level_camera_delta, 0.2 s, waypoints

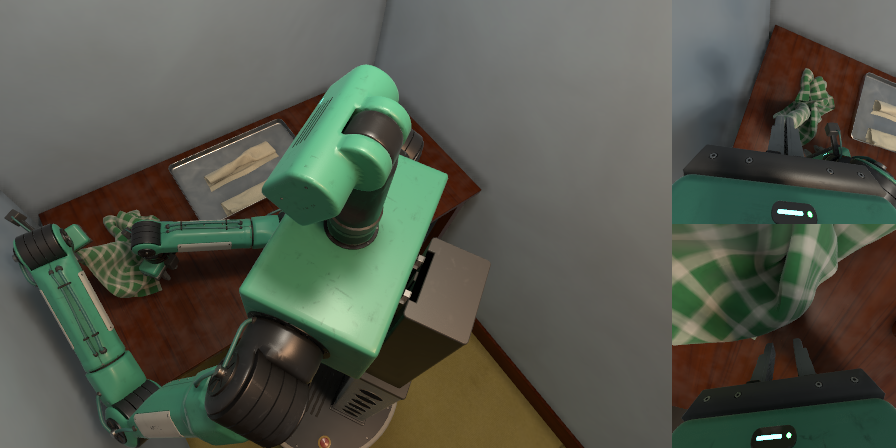R -378 1155 470, 0 100 1, 34 -1 94, 28. L -540 939 429, -26 88 39, 73 -8 68, 2. Base. Camera 1996, 8 87 49, 100 -9 0

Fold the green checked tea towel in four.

R476505482499499500500 L500500500500500500501 B500500500
